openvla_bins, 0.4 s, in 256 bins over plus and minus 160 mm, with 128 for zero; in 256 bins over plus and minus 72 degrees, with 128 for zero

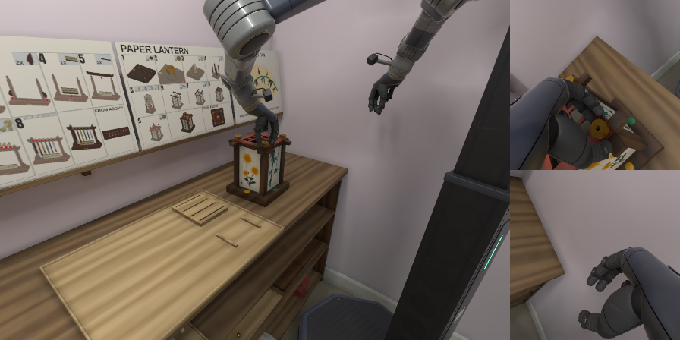R 452 -226 937, -3 91 42, 3 -42 91, 34, tips 15 23 125, 24 71 126, 6 71 125, -10 40 67, -21 39 60. L 35 -95 850, -3 91 41, -74 25 -62, 35, tips 15 -22 125, 24 -71 125, 6 -72 125, -10 -40 65, -22 -40 58. Base. Camera 498, 3 -91 -41

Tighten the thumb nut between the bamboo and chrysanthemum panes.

128 128 128 128 128 128 90 128 128 128 128 128 128 128 128 128 128 128 128 128 128 128 128 128 128 129 73 103 92 128 128 128 128 128 128 128 128 128 128 128 128 129 129 129 128 128 128
